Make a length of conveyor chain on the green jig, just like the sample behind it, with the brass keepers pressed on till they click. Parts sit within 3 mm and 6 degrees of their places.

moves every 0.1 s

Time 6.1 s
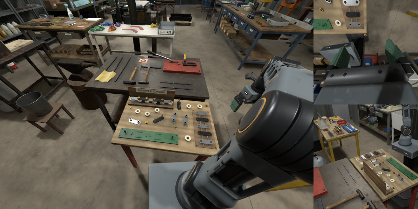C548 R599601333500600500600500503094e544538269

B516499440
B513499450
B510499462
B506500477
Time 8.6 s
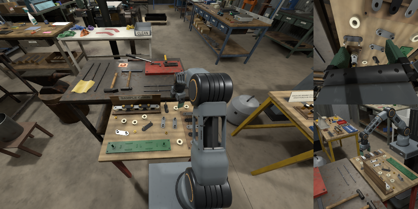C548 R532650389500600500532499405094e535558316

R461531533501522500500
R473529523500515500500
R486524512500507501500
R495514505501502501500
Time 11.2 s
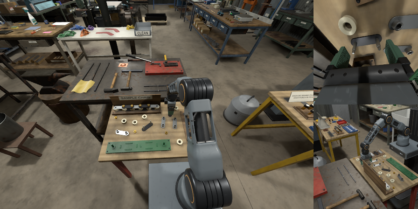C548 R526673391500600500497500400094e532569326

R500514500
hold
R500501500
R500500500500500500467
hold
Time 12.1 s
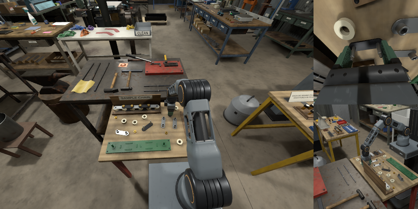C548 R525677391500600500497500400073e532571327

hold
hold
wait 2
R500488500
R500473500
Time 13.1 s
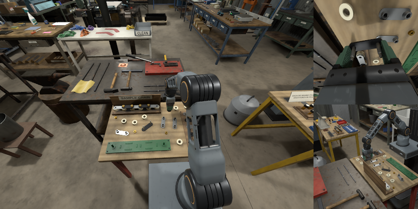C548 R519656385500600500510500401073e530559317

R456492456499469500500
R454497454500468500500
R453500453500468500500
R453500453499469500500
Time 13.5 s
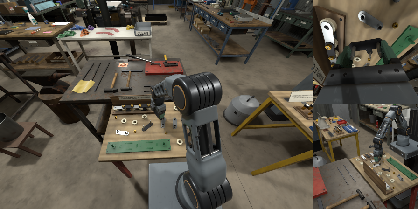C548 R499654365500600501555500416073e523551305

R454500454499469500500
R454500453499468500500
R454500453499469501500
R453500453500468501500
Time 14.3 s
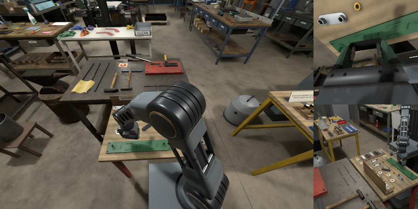C548 R459656326501600500600499494073e508548288

R476518477500484501500
R491523490
R499516498
R500505500
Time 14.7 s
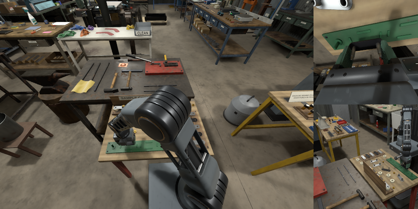C548 R455663322500600500600500503073e502551288

hold
hold
hold
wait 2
R498514499
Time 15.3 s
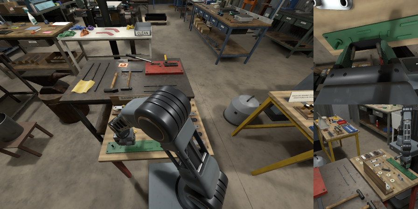C548 R455664322500600500600500503073e502551288

R497527499
R498524499
R500514499
R500508500
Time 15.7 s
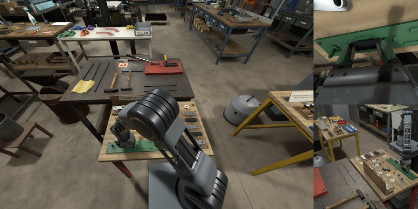C548 R454673322500600500600500503073e496556292

R500507500
hold
hold
R500501500500500500514
R500501500500500500511
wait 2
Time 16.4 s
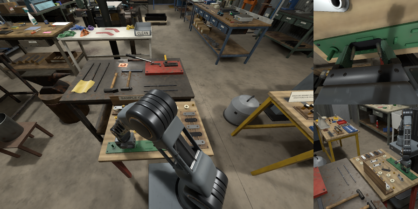C548 R454674322500600500600500503073e495557292

hold
hold
R500498500
R500490500
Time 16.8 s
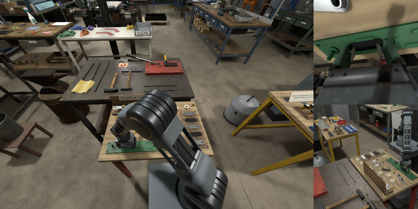C548 R454674322500600500600500503084e496557292

R501479501500499500508
R505467507500497500500
R511462516500493500500
R522474529500485500500
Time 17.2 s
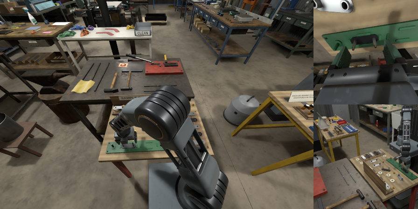C548 R456662325500600500600500508091e503551289

R531490541499478500500
R535499547499475500500
R535501547500475499500
R536501547501475499500
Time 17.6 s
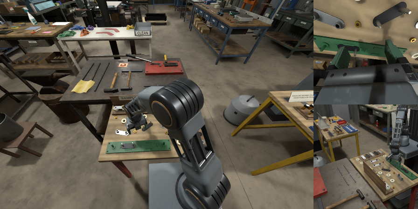C548 R471659344500600499591500542092e510551296

R533502544500477500500
R524508531500484500500
R513514516501492500500
R505511507501496499500
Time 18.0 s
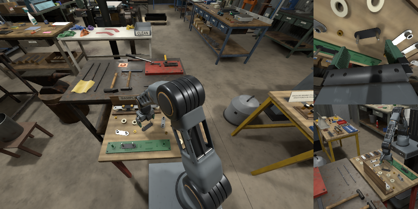C548 R482662357500600500578500563092e513554304

hold
R500500500500500500500
hold
hold
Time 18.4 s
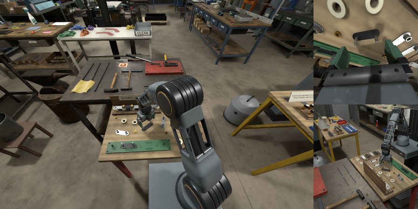C548 R482663358500600500577500564092e513554305

hold
hold
R499508500
R499517500
R500526500
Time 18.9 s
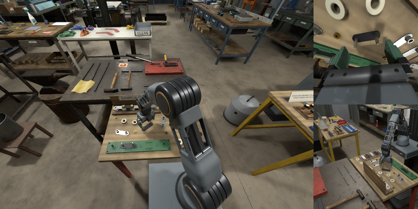C548 R482667358500600500577500564092e512556307

R500528500
R501523499
R500514499
R500506500
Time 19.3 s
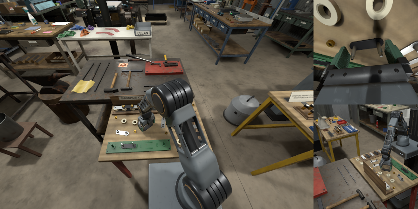C548 R482676357500600500577500564092e509561311

hold
hold
R500499500500501500470
hold
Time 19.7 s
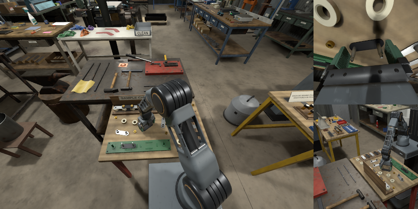C548 R482677358500600500577500564092e509561311

R500500500
hold
hold
hold
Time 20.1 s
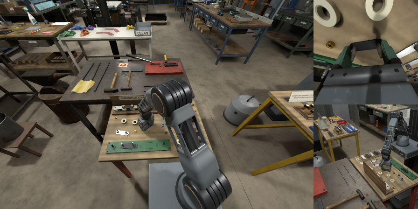C548 R482677358500600500577500563073e509561311

hold
hold
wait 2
R500487500
R500472499
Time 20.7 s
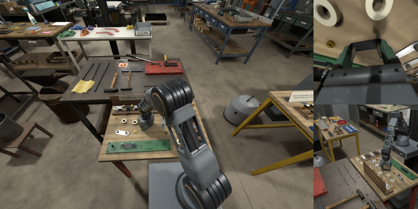C548 R482675357500600500577500563073e510560310

R501457493500502500500
R502451484500507500500
R505465463500520500500
R508486443500532500500
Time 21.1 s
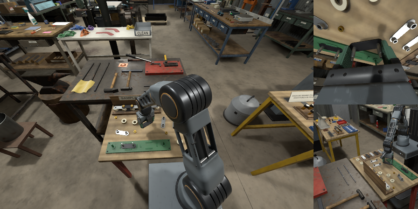C548 R483657349500600500586500552073e516549297

R508498435500537500500
R508503439499535500500
R506513456499524500500
R503519477499512500500
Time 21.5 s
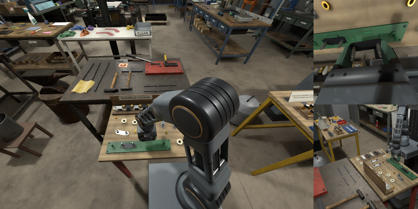C548 R485659325500600501600500507073e519543285

R501515492
hold
hold
hold
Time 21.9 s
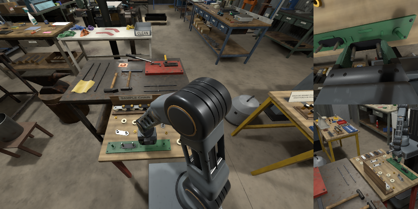C548 R486663323500600500600500503073e517544286

hold
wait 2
R500508500
R500517500
R500521501500501500500
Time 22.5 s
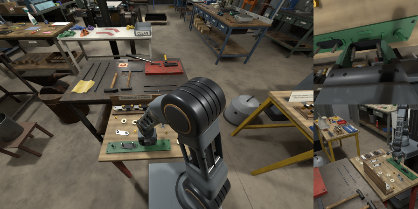C548 R486667323500600500600500503073e515545289

R501520501
R501516500
R500510500
R500505500
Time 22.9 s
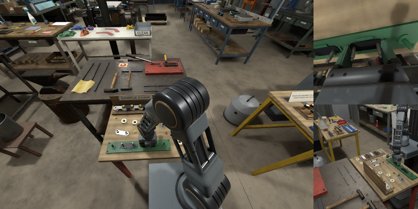C548 R486674323500600500600500503073e511549294

hold
hold
R500500500500500500514
R500500500500500500511
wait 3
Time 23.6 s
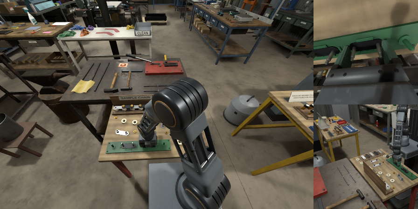C548 R486674323500600500600500503080e511549294

hold
R500498500
R500488500
R501476502500498500510
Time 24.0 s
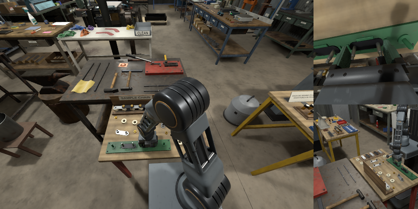C548 R486672323500600500600500503084e512548292

R507469512500489500500
R514470525500477500500
R521482538500465500500
R527494548500455500500
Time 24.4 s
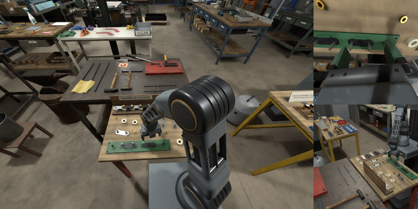C548 R491661333499600500594501534093e520544290

R530500553500451500500
R530501553500451500500
R530501553500451499500
R528503550501453499500
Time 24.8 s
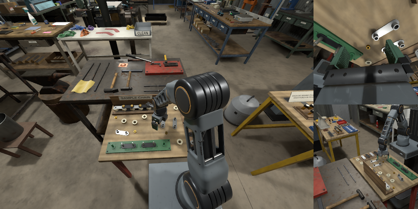C548 R505660356500600499546501589094e524549302

R520509536501467500500
R511514520501482500500
R504511508501492500500
hold
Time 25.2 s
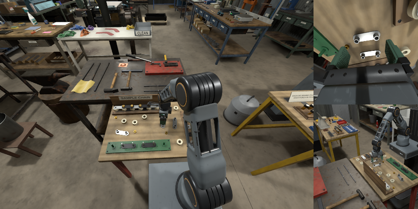C548 R511665366500600500513500599094e526554309

hold
hold
hold
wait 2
R501508500
